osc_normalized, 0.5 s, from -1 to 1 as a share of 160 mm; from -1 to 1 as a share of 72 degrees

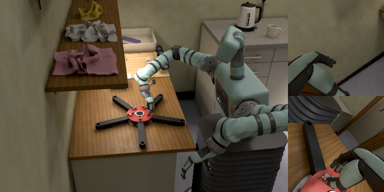R 433 -255 82, 0 -1 -100, -25 97 -1, 22, tips 13 22 105, 20 56 106, 6 57 105. L 361 469 311, 0 0 -100, -98 -18 0, 81, tips 13 10 103, 18 -89 104, 3 -90 105. Base. Camera 629 1225 1123, -9 -84 -54, -99 11 0

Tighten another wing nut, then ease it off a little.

[0.005, -0.003, -0.037, 0.001, 0.000, 0.002, 0.46, 0.000, 0.000, 0.000, 0.000, 0.000, 0.000, 0.000, 0.000, 0.000, 0.000, 0.000, 0.000, 0.000, 0.000, 0.000, -1.00, 0.000, 0.000, 0.000, 0.000, 0.000, 0.000, 0.000, 0.000, 0.000, 0.000, 0.000, 0.000]
